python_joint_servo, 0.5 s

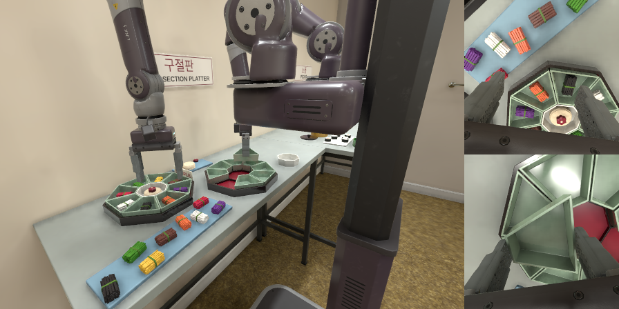R joints -14 53 15 122 3 -11 -26, 328 -122 100, 1 -1 -100, -60 80 -1, 80. L joints 23 37 23 125 2 -5 -71, 301 294 150, 0 0 -100, 72 70 0, 91. Torso joints 899. Base. Camera -167 553 372, 61 -72 -33, -77 -63 -4
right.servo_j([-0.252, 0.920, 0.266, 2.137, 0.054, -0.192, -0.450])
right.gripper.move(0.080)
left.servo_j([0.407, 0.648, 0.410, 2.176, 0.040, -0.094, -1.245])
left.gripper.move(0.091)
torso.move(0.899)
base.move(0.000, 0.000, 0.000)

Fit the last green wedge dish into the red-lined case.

right.servo_j([-0.688, 0.977, 0.234, 1.996, -0.036, -0.072, 0.511])
right.gripper.move(0.074)
left.servo_j([0.406, 0.648, 0.410, 2.175, 0.036, -0.093, -1.240])
